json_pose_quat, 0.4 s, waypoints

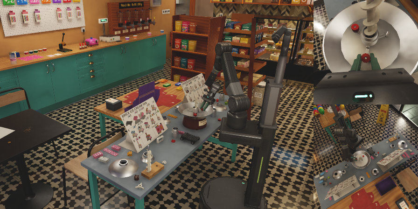R 338 -243 142, 39 49 -78, 79 -62 0, 26. Base. Camera 130 1826 1093, 26 -87 -41, -96 -29 0
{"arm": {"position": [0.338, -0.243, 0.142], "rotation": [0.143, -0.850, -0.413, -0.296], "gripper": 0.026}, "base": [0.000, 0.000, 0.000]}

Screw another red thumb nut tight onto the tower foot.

{"arm": {"position": [0.337, -0.242, 0.140], "rotation": [0.075, -0.920, -0.218, -0.316], "gripper": 0.000}}
